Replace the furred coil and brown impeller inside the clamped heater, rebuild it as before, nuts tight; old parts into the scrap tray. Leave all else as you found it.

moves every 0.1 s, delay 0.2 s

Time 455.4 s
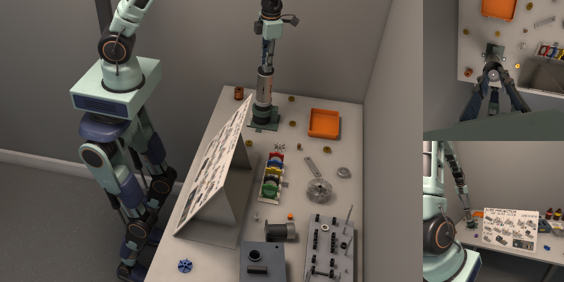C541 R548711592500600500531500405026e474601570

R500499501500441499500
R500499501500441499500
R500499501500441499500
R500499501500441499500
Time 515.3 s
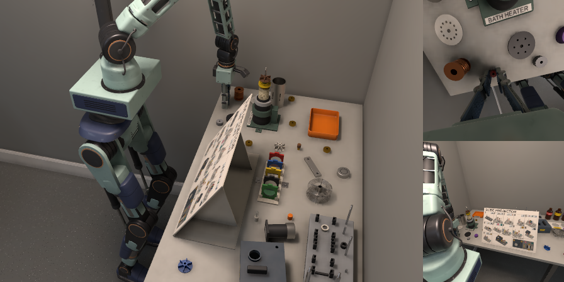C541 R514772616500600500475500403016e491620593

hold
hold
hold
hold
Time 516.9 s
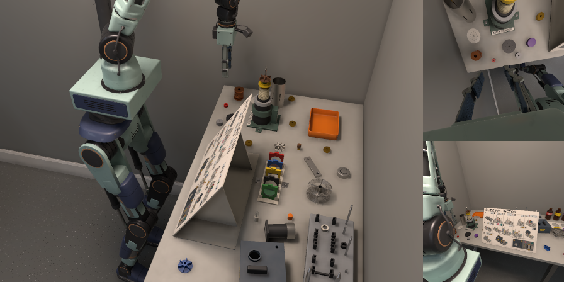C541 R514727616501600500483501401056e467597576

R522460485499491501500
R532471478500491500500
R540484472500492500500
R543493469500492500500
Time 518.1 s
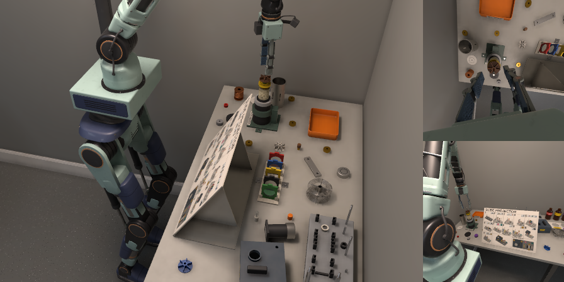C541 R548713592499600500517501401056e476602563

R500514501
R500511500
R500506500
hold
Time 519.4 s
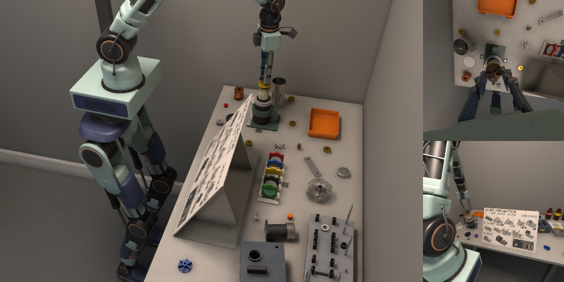C541 R548722592500600500518500402038e480605564

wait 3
R499497501
R499493501
R499489501
R500485501
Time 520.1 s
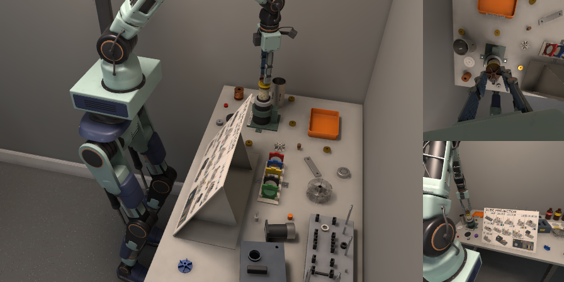C541 R548722592500600500518500402038e480605564

R500484501
R500481501
R500470501
R500462500
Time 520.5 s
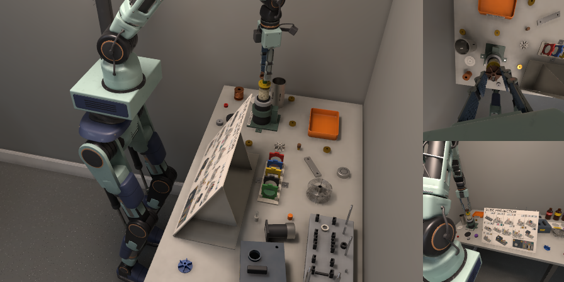C541 R548718592500600500518500402038e478604564

R504459499
R510462498
R526472493500501499500
R539497489500502500500e527520493
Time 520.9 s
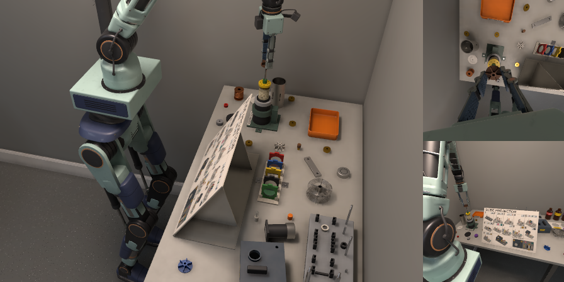C541 R550704592501600500518500402038e474601564

R548507486500502500500
R552506485500502499500
R550504486500503497500
R551508486500503497500
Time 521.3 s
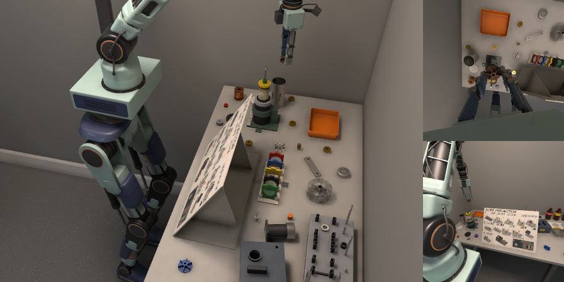C541 R567700587501600500516500401038e483608562

R549516486500503497500
R546524487500503497500
R538535490500503497500
R528544493500503497500
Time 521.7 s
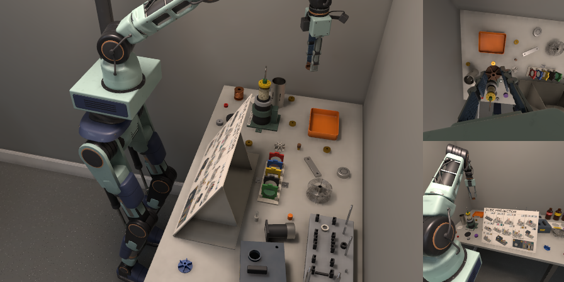C541 R589704582504600501511500401038e499625564

R518550495499503497500
R510553497500503497500
R504555499500503498500
R501554499500502498500
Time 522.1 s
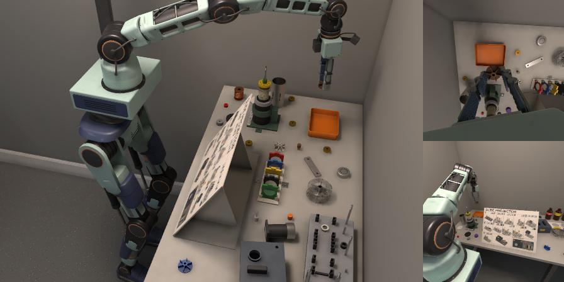C541 R600726579507600501506500400038e509644566

R500551501500502498500
R499544500500502498500
R499531500
R500517500
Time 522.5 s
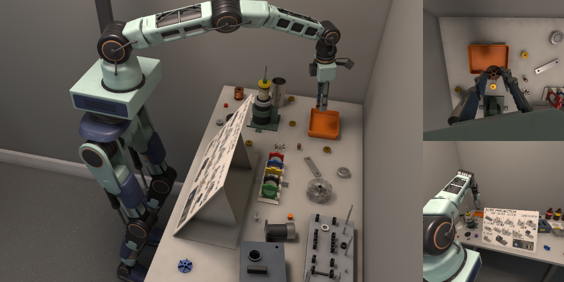C541 R600749579510600500503500400038e511652565

R500508500
R500504500
hold
R500500500
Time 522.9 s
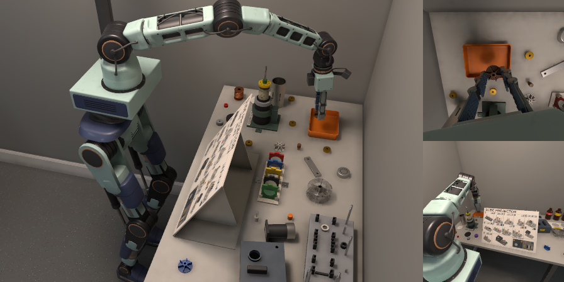C541 R600754579510599500503500400038e512654565

hold
hold
R500508500500501500500
R501517500500502500500
R501527501500502500500
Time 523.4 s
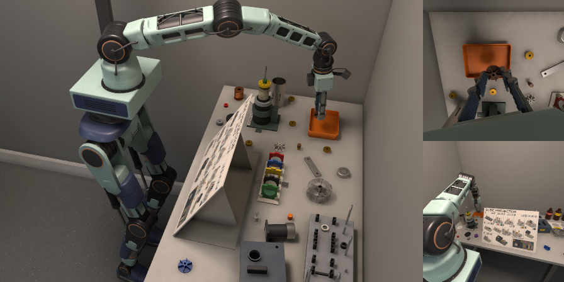C541 R600754579510599500503500400038e512654565

R500532500500502500500e504522499
R500528499
R500520499
R500512500
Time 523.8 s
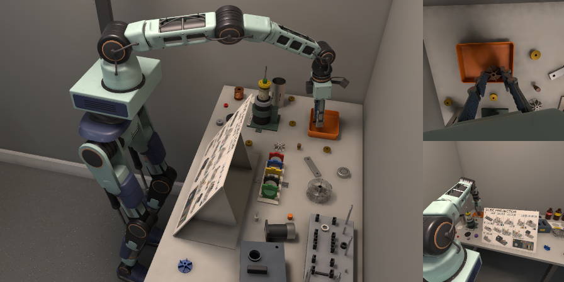C541 R601764579510600500500500400038e514662566

R500506501
R500505500
hold
hold
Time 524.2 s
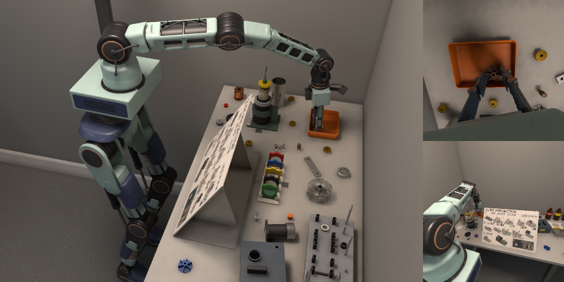C541 R601770579510599500499500400037e514666566

R500503500500500500512
R500502500
hold
hold
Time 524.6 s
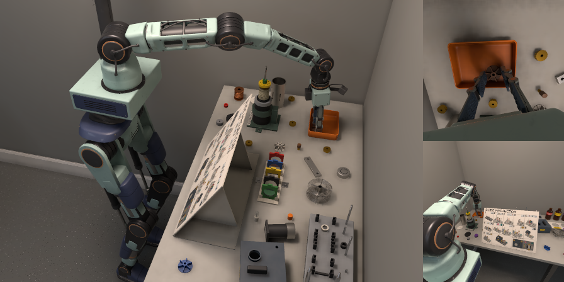C541 R601770579510600500499500400045e514666566

hold
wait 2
R500493500
R500483500
R501467500
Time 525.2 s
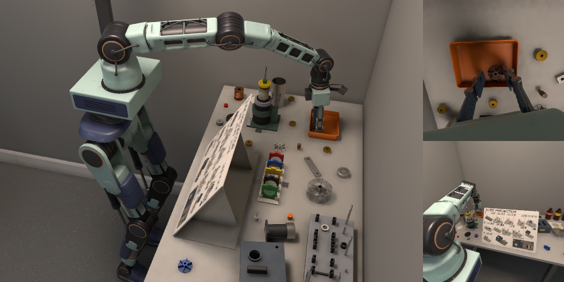C541 R601770579510600500500500400050e514665566

R500455500500500500480
R501448500
R500447501500499501500
R500447501500498501500
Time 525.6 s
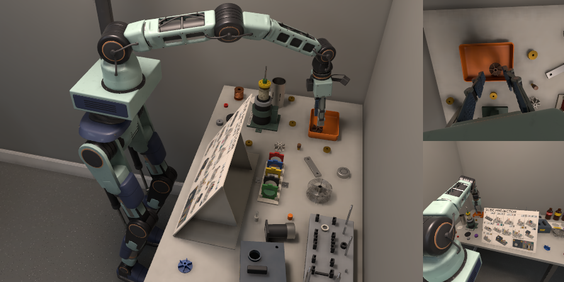C541 R601754578511599500499500400046e512653565

R500445500500498501500
R499446499500498502500
R498447501500497502500
R490449504500497502500
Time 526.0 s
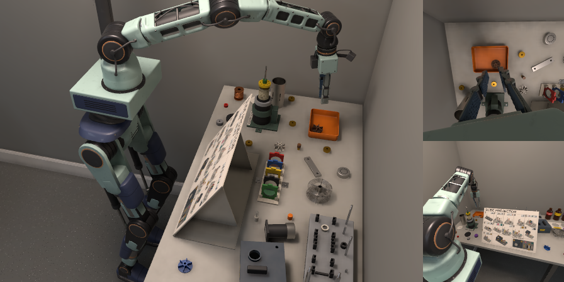C541 R601733579510599500502500400030e509645565

R480453505500497502500
R467465508500496503500
R457477511500496503500e470453490
R451489513500497502500e466455490
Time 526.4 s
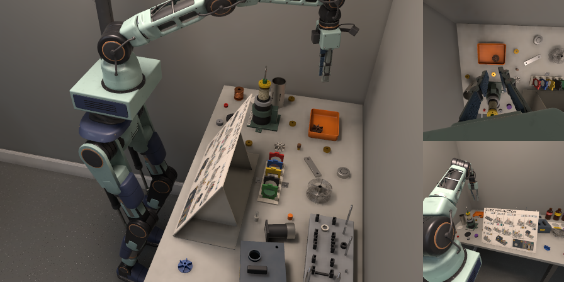C541 R596711580508600500506500400030e505635566

R447496514500497502500e465459494
R447499514500498503500e466465498
R448500514500498503500e467469500
R449502514500497502500e468474501
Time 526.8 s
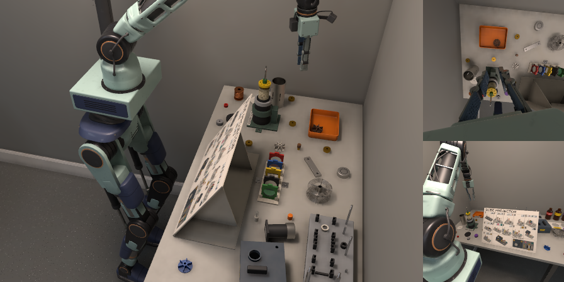C541 R575704585505600500511500401030e490614562

R454505512500497502500
R467516508500498503500
R482528505500498503500
R493534502500498502500
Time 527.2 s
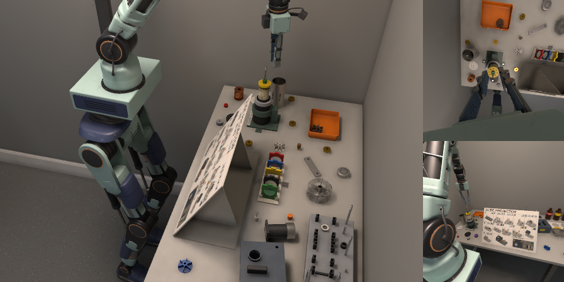C541 R553705591503600500515500401030e475602563

R498533501500498502500
R499526500
R500519500
R500514500
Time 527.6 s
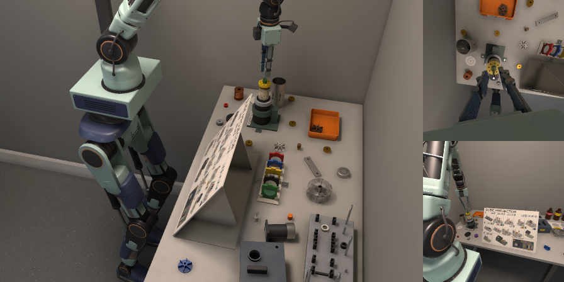C541 R548718592500600500518500402030e478604563

R500512500
R500508500
hold
hold
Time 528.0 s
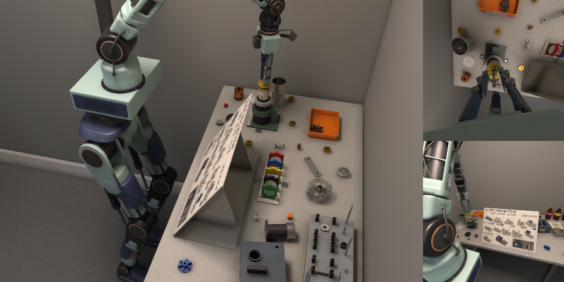C541 R548725592500600500518500402030e482607563

R500500500500500500490
R500500500500500500490
R500500500500500500490
R500500500500500500477
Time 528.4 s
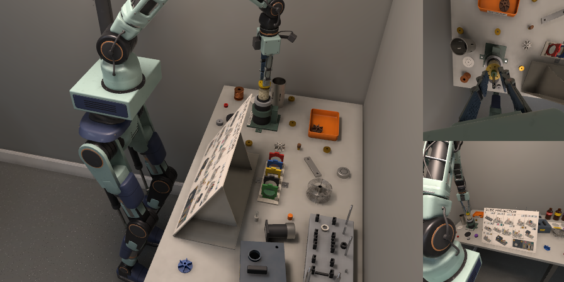C541 R548726592500600500518500402027e482607563

hold
R500500501
hold
hold
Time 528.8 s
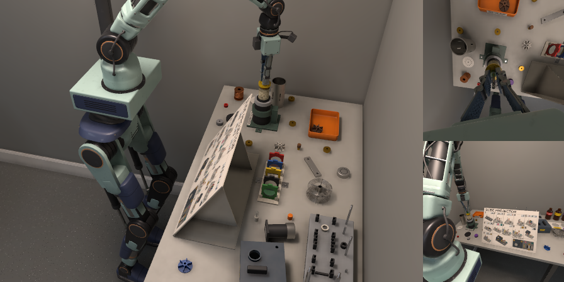C541 R548726592500600500518500402014e482607563

hold
hold
R500494501
R500485501501501500500
R500471501501504500500
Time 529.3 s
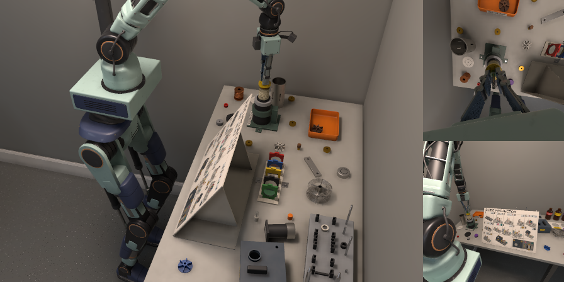C541 R548726592500600500518500402014e481607563

R500461501500505500500
R499456501500505500500
R497459503500506500500
R487469512500506500500
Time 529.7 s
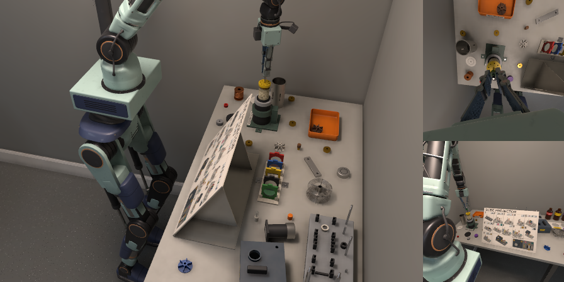C541 R548715592500600500514500401014e477603564

R476483521500506501500
R466494528500507501500
R461502532500508501500
R461514532500508500500
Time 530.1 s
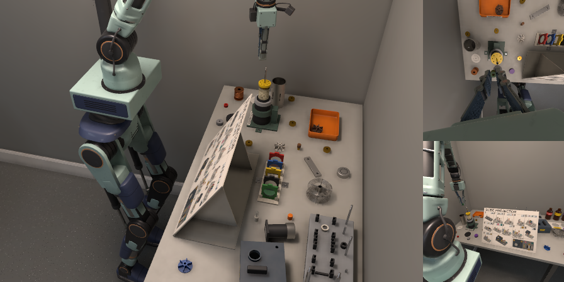C541 R543702597500600500505500400014e468597566

R466527529500508500500
R477539520500509501500
R486549512501509501500
R493554506501508500500e529514504
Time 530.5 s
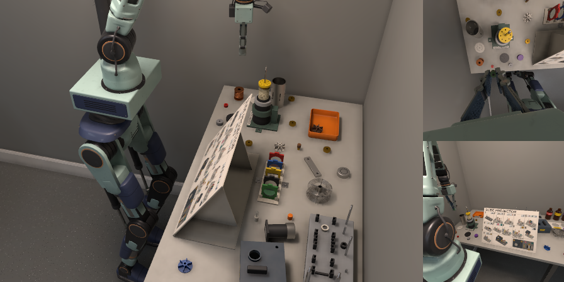C541 R526707610501600500492500400014e461594572

R498554502501507500500e532518506
R500554500501506500500e531521510
R500556500500505500500e532524513
R500554500500503499500e530525515
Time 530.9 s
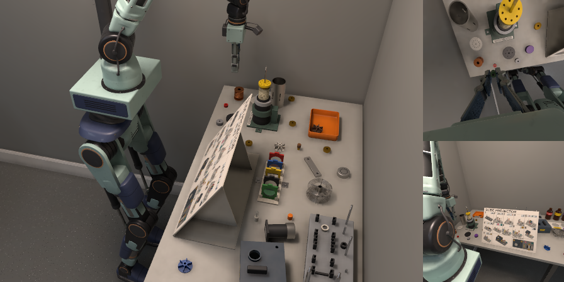C541 R522730614500600500480500402014e472600575

R500553500e529527516
R500552500
R500548500
R500535500
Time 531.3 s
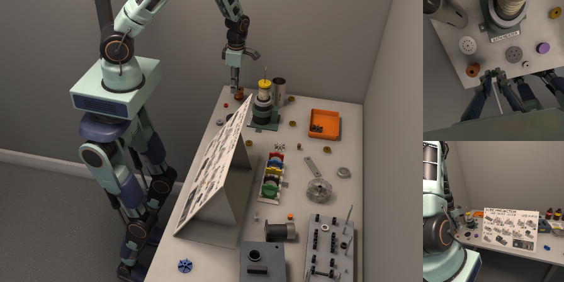C541 R522754614499600500475500403014e486612582

R500523499
R500511500
R500506500
hold
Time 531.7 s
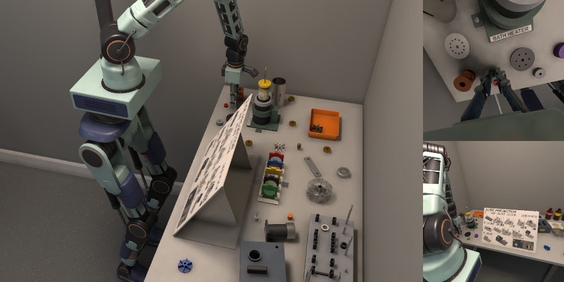C541 R522771614500600500475500403014e494622588

hold
R500503500500500500514
R500502500
hold
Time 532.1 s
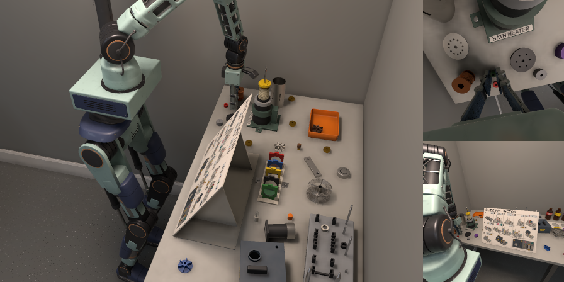C541 R522771614500600500475500403014e495623588

hold
hold
hold
hold
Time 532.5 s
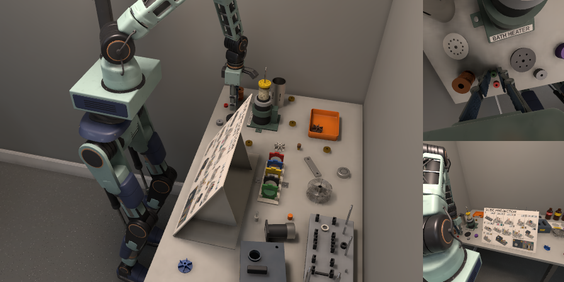C541 R522771614500600500475500403027e495623588

R500494500
R500485500
R500470500
R500457500500500500532
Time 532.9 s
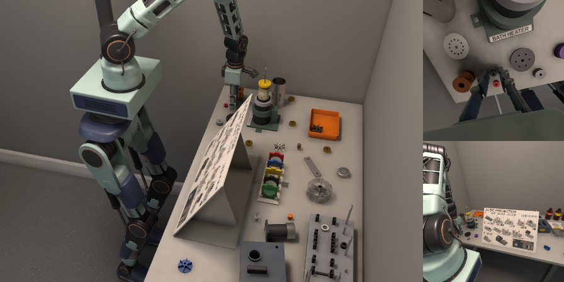C541 R523770614500600500475500403028e494622588

R500450500
R500449500
R500448500500497501500
R500448499499494501500
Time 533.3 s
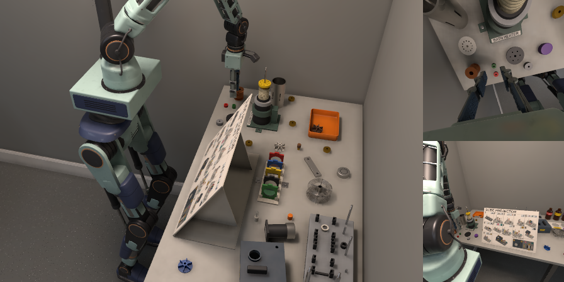C541 R522751614501600500475500403046e485611582

R501447500500493500500
R501448500500493500500
R504448496500492501500e475486487
R510450492500491501500e480489487
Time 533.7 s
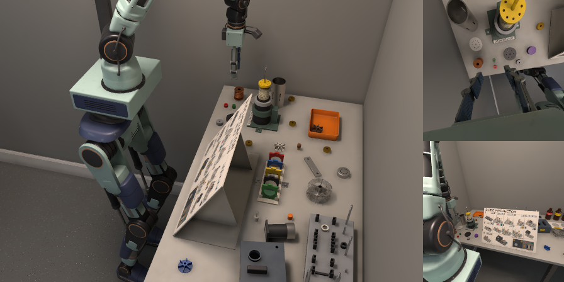C541 R522728614501600500483501401060e472600576

R520459484500491501500
R529468477499491501500
R536482470499491500500
R539493467500492500500
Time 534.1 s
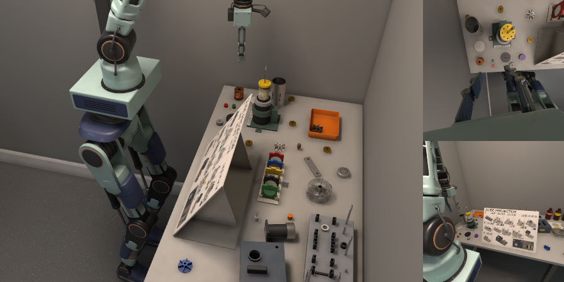C541 R528708609500600500496500400060e463595570

R537502468500493500500
R532509473500494500500
R519522484500494500500
R510535492500494499500
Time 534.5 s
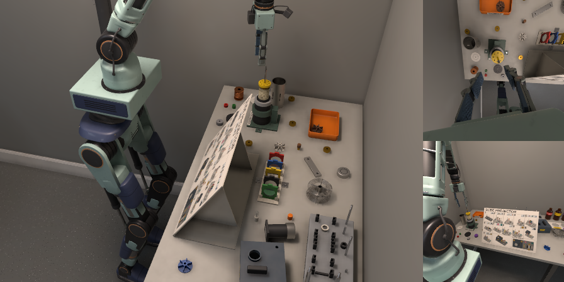C541 R544706595500600500508500400060e470598565

R503537498499494499500
R500532500499496499500
R499524501500498499500
R500517500
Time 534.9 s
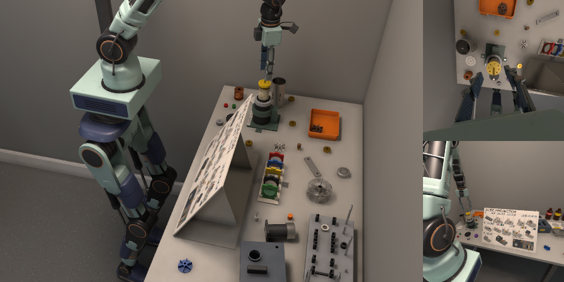C541 R548719592499600500517500401060e478604563

R500513500500500500500
R500511500
R499507500
hold
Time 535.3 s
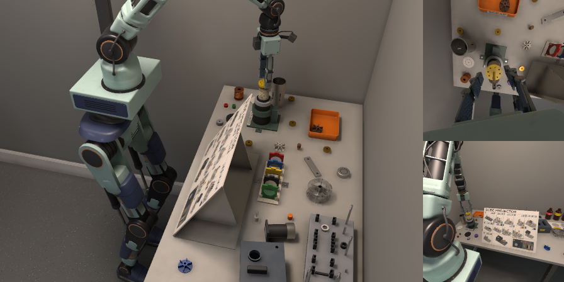C541 R548727592500600500518500402060e482607563

hold
R501499500500500500460
R501500500500500500460
R500500500500500500460
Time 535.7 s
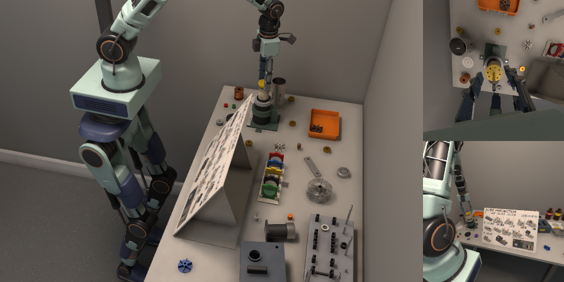C541 R548728592500600500518500402060e483608563

R500500500500500500460
R499500501500500500460
R499500501500500500490
R499500501500500500490
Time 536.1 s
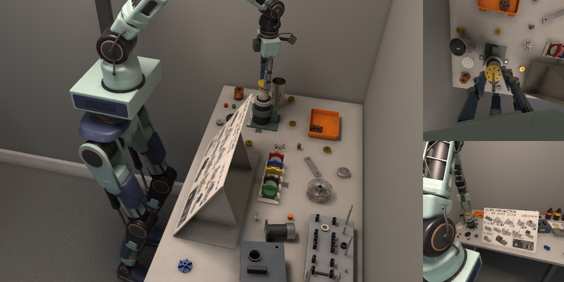C541 R548728592500600500518500402042e483608563

R499500501500500500490
hold
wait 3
R499494501
R499486501
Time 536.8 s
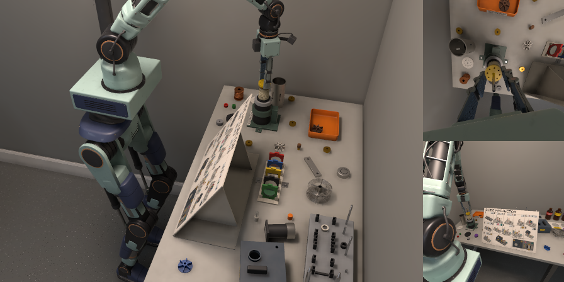C541 R548728592500600500518500402042e483607563

R500474501
R500464501
R499458501e483488497
R500458500
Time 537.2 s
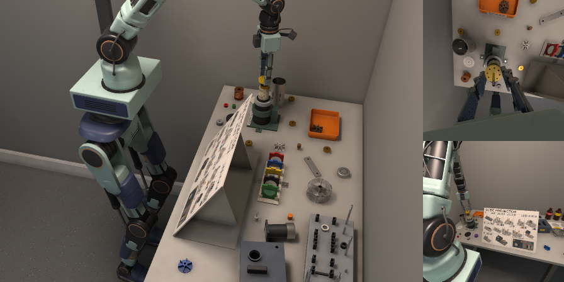C541 R548722592500600500518500402042e480605563

R505465495
R513474488
R524486477
R532496468
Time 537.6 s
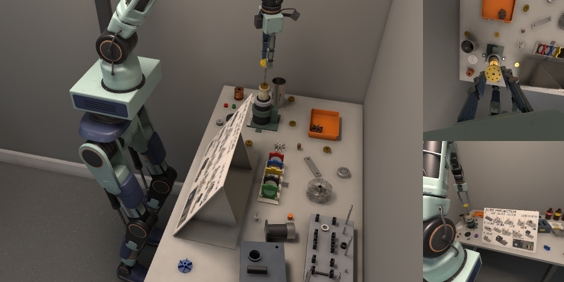C541 R549704591501600500518500402042e474601562

R536506464
R536513465
R530525470
R523536478
